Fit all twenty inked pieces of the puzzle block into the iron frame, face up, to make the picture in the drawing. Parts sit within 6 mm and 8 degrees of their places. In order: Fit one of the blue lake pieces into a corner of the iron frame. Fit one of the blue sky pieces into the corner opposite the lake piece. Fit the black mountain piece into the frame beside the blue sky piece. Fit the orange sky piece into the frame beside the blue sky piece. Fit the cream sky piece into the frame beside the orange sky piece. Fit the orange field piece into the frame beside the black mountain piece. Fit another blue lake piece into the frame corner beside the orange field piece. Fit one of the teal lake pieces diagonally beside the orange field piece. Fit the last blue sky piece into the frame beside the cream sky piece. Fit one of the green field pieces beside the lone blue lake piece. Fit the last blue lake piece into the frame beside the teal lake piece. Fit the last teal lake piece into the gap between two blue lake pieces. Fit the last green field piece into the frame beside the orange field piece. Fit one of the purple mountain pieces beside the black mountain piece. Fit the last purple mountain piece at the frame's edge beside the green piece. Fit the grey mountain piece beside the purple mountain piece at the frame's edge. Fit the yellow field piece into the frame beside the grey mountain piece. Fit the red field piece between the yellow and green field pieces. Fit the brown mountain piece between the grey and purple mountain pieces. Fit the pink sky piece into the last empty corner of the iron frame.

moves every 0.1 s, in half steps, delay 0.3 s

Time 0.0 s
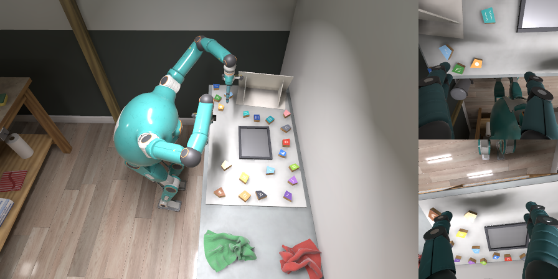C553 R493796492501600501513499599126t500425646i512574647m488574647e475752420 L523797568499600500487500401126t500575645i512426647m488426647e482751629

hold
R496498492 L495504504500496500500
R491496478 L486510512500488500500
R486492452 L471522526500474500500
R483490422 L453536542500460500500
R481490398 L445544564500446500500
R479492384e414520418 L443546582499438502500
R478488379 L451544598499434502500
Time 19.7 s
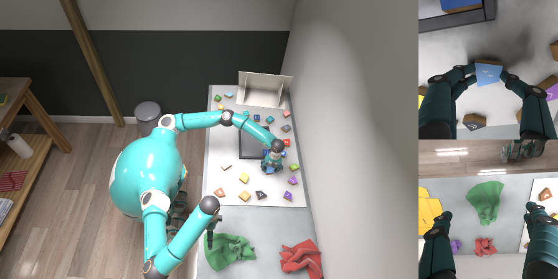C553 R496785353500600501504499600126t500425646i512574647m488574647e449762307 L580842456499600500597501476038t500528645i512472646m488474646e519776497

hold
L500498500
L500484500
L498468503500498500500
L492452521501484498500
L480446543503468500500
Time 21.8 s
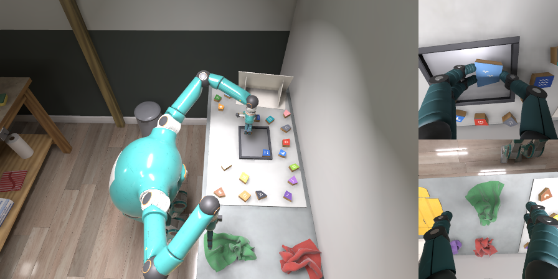C553 R496785353500600501504499600126t500425646i512574647m488574647e449762307 L551831525499600500511500599038t500528645i512472646m488474646e484758557

hold
L501500498502500501500
hold
hold
hold
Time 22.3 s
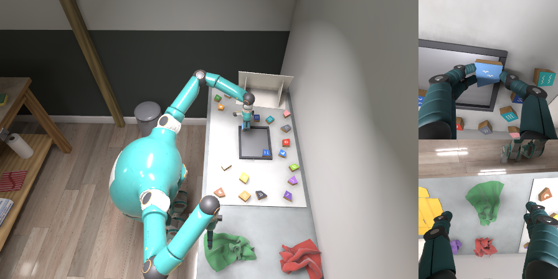C553 R496785353500600501504499600126t500425646i512574647m488574647e449762307 L549833530499600500497500600038t500528645i512472646m488474646e482760559

L498500499
L500504497
L502510497
L501516498499500502500
L500520500
L499520502
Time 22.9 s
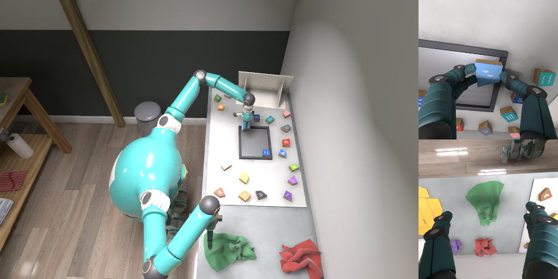C553 R496785353500600501504499600126t500425646i512574647m488574647e449762307 L549834529499600500497499600038t500528645i512472646m488474646e483760559

L498518503
L495512504
L496508502
Lt500486496i500512497m500511497
Lt500495499i500504499m500504499
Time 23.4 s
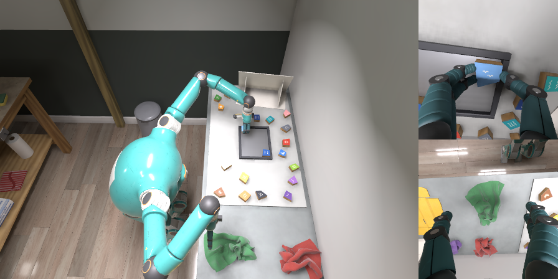C553 R497785353500600501504499600126t500425646i512574647m488574647e449762307 L548839530498600500497500600038t500528645i512472646m488474646e483762559

Lt500501500i500499500m500499500
L500500500t500502500i500498500m500498500
Lt500503500i500497500m500497500
Lt500503500i500497500m500497500
hold
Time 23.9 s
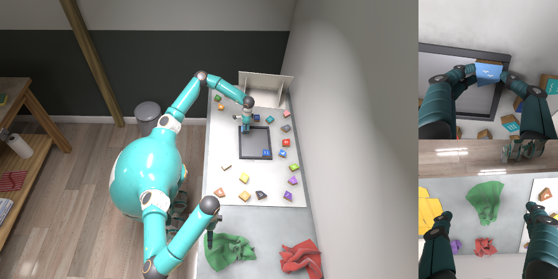C553 R496785353500600501504499600126t500425646i512574647m488574647e449762307 L548840530498600500496500600041t500530645i512471646m488473646e483762559

Lm500497500
Lt500501500
Lm500498500
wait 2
L500478500t500501500
L501458496
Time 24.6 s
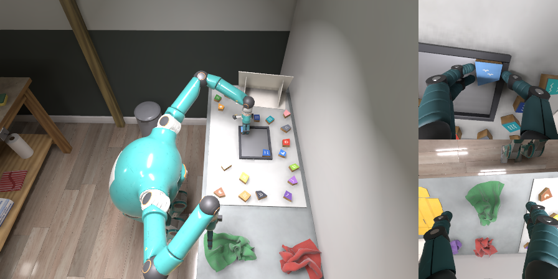C553 R496785353500600501504499600126t500425646i512574647m488574647e449762307 L548840530498600500496500600048t500533645i512468646m488468646e483762559

L505458466501498498500
L510468433501496498500t500503500i500497500m500497500
L515476404500496500500e538474456
L517484388500494500500e549472442
L517490380501492498500e552476434
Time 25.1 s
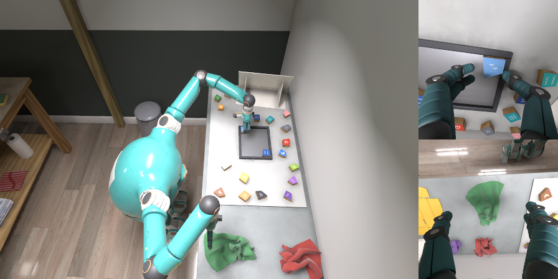C553 R496785353500600501504499600126t500425646i512574647m488574647e449762307 L549831520499600500495500600051t500535645i512467646m488467646e485759557

L516494379500492500500e553484430
L517496378498494499500e552488424
L518498379498494499500e550490417
L518498379498492499500
L516500379500492500500
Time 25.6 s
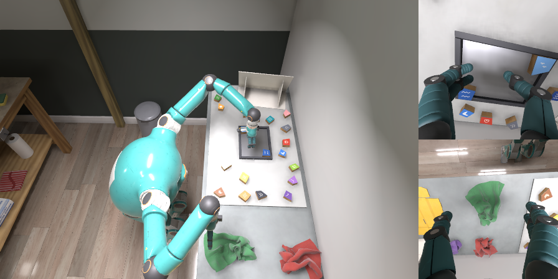C553 R496785353500600500504500600126t500425646i512574647m488574647e449762307 L553829491499600501489499599054t500536645i512465646m488465646e499753538

L516502379500492500500
L517504380498494499500
L517504380498494499500
L517506380498492499500
L516512382498492499500
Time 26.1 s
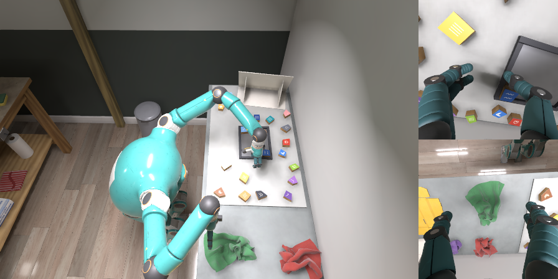C553 R497785353500600500504500600126t500425646i512574647m488574647e449762307 L557829457499600501482499598054t500536645i512465646m488465646e510754512

L515516386500494500500
L513518402500496500500
L510518423498496499500
L507514450498496499500
L504510471
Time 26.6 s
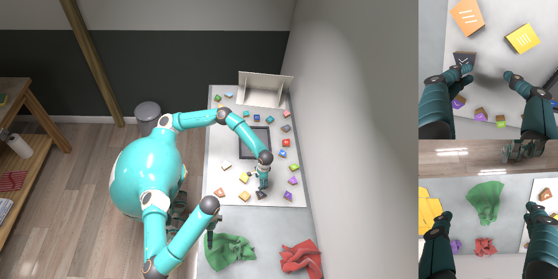C553 R497785353500600500504500600126t500425646i512574647m488574647e449762307 L561832426499600501476498597054t500536645i512465646m488465646e513763482

L502506487
hold
hold
hold
hold
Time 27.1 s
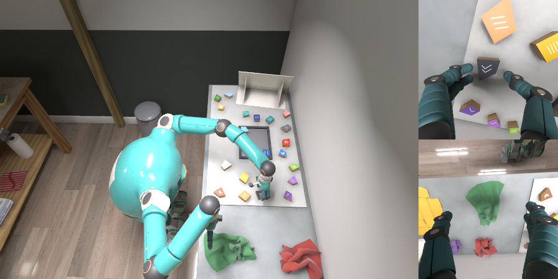C553 R496785353500600501504499600126t500425646i512574647m488574647e449762307 L562835419499600501474499597054t500536645i512465646m488465646e513768474

hold
L503512500500498500500
L503524500500496500500
L500530500
L500526500t500496500i500504500m500504500
L500520500t500489500i500511500m500511500
L500514500t500489500
Lt500496500i500503500m500503500
